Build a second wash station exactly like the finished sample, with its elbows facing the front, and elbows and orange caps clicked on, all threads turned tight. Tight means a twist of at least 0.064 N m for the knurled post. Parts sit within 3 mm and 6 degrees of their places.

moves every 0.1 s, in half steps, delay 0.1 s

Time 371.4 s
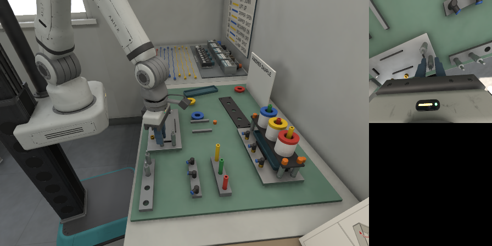C537 R476608371500600500489500401021e428473398

R500500500500382500500
R500498500500382500500
R500500500502380499500
R500500500502380499500
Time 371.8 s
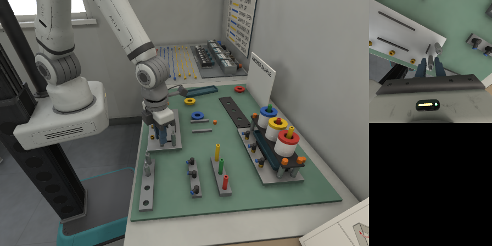C537 R476607371499600500566501425021e428474398

R500500500499382498500
R500498500499382498500
R500500500500382500500
R499500498500380500500
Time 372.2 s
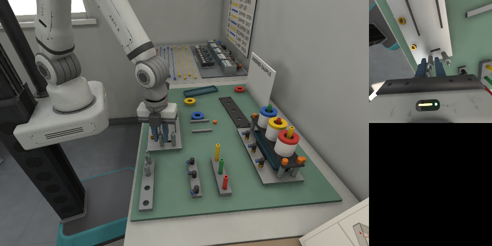C537 R476607371500600500600500498021e428473398

R500500500502384499500
R500498500502400499500
R500500500500422500500
R500500500500454500500
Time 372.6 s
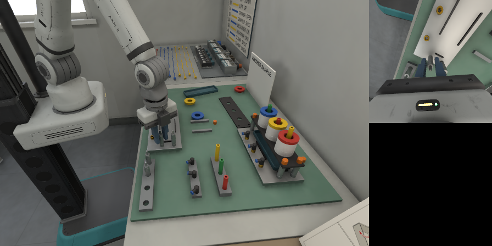C537 R476607371500600500575500567021e428473398

R500500500500482500500
hold
hold
hold
R500500500500528500489
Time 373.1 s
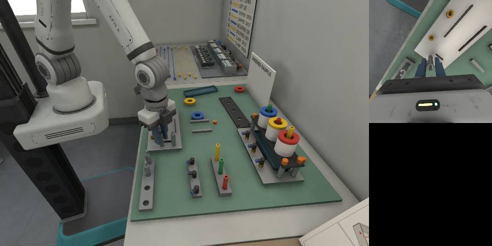C537 R477608371500600500565500576021e428473398

R500500500500558500500
R500500500500588500500
R500500500500606500500
R500500500500616500500
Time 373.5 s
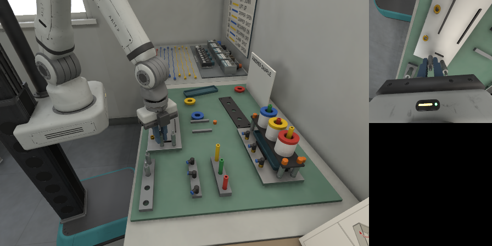C537 R477608371500600500587500549013e428474398

R500500500498620501497
R500500500500620503497
R500500500500618500506
R501500502500618500500
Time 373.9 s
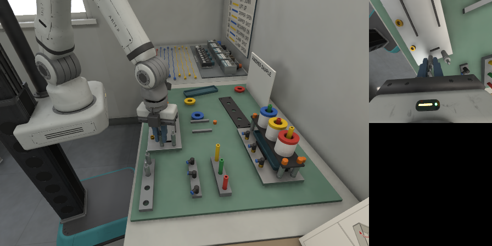C537 R476608371500600500595500470013e428474398

R501500502501620502500
R501500502501620502500
R500500500500620500500
R500500500500618500500
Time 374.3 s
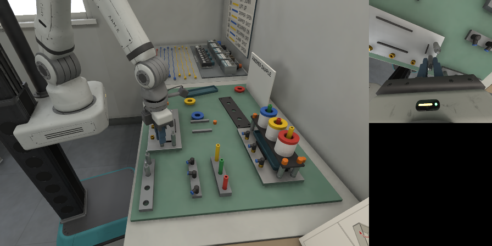C537 R476608371500600500542500409013e428473398

R500500500501618502500
R500500500501618502500
R500500500501620502500
R500500500501620502500
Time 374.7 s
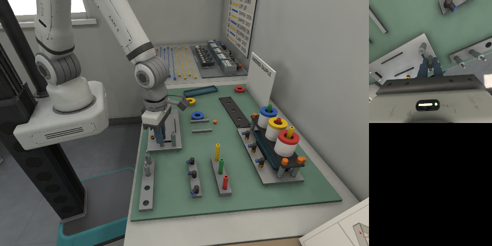C537 R476608371500600500462500408013e428473398

R500500500501618502500
R500500500501618502500
R500500500500620500500
R500500500500620500500
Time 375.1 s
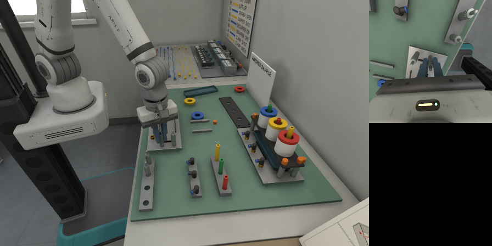C537 R476608371500600500406500466013e428474398

R500500500500618500500
R500500500500618500500
R500500500501620502500
R500500500501620502500
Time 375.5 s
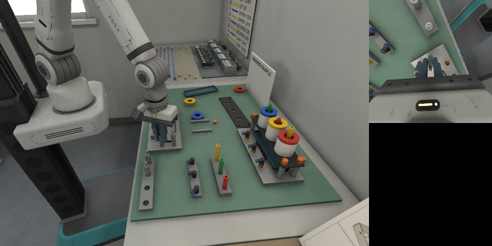C537 R477608371500600500412500547013e428473398

R500500500500618500500
R500500500498618501500
R500500500501616502500
R500500500501600502500
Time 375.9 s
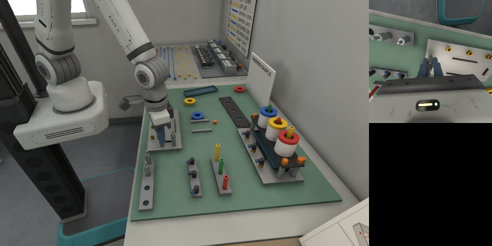C537 R477608371500600500475500597013e428474398

R498500501501574502510
R498500501500518500508
R500500500500462500500
R500498500500416500500
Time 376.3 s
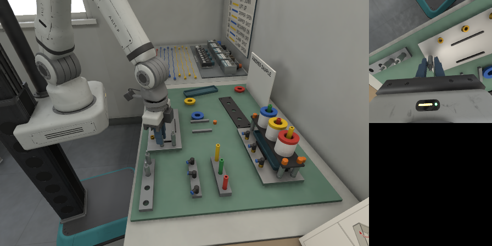C537 R476608371500600500524500597023e428474398

R500500500500394500500
R500500500500384500500
R500500500500382500500
R500500500500380500500
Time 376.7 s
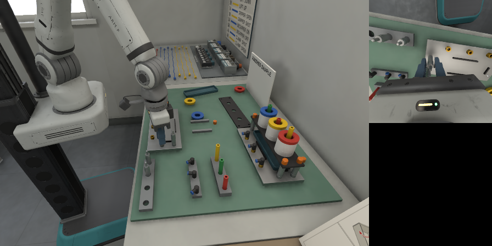C537 R476608371500600500458500591021e428474398

R500500500500380500500
R500498500500382500500
R500498500501382502500
R500500500501382502500
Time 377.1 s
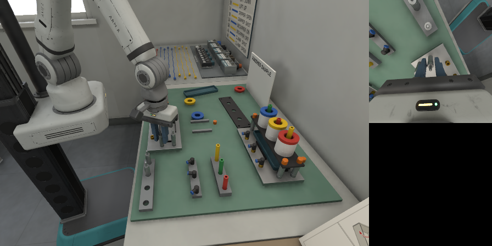C537 R477608371500600500405500530021e428474398

R500500500502380499500
R500500500502380499500
R500500500502382499500
R500500500500382500500
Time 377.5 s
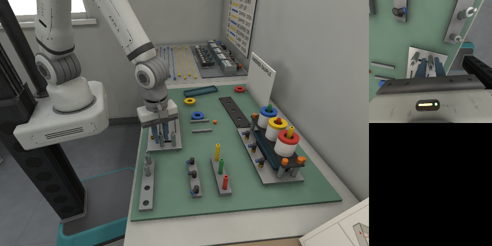C537 R476608371500600500414500450021e428474398

R500500500500382500500
R500498500500380500500
R500500500500380500500
R500500500502382499500
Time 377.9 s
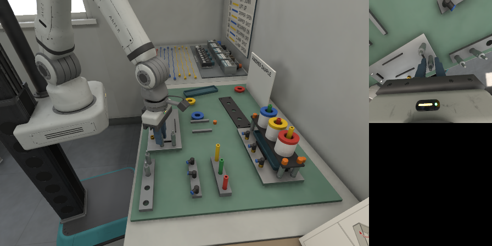C537 R476608371500600500479500402021e428474398

R500500500502382499500
R500500500502382499500
R500500500499380498500
R500500500499380498500
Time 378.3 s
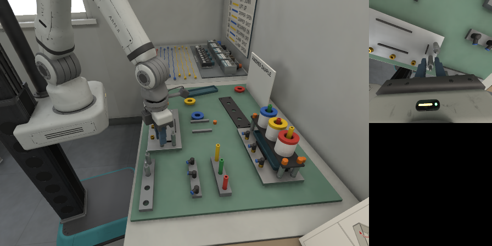C537 R477608371500600501558501418021e428474398

R500498500500380500500
R500500500500382500500
R500500500502382499500
R500500500502382499500
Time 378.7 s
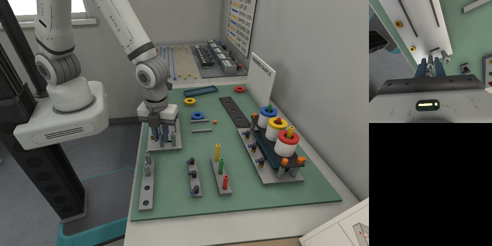C537 R477608371500600500599500488021e428474398

R499500498500384500500
R500500500499400498500
R500500500500422500500
R500498500500454500500
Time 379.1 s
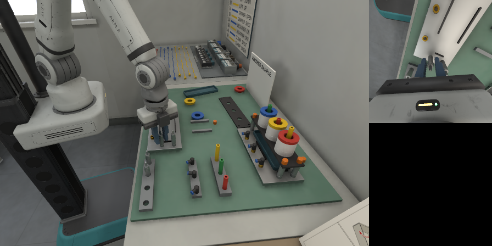C537 R477608371500600500579500561021e428474398

hold
hold
hold
R500500500500528500489
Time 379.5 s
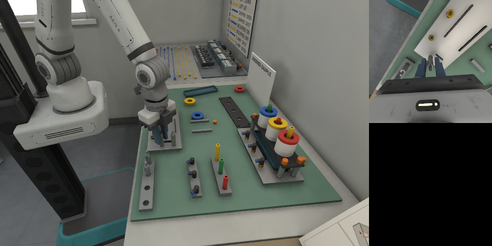C537 R477608371500600500565500576021e428474398

R500500500500558500500
R500500500500588500500
R500500500500606500500
R500500500500616500500
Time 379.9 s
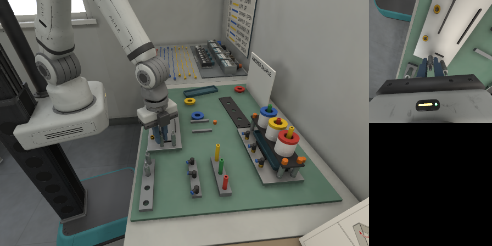C537 R476608371500600500587500549013e428474398

R500500500500620500500
R500500500500620500497
R500500500500618500497
R500500500500618500497
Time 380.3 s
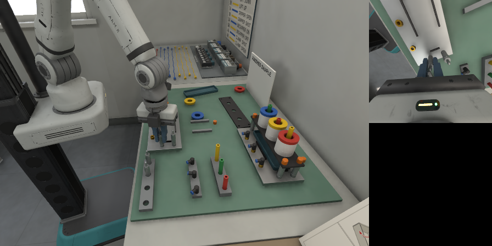C537 R476608371500600500595500470013e428474398

R500500500501620502506
R500500500501620502500
R500500500500618503500
R500500500500618503500
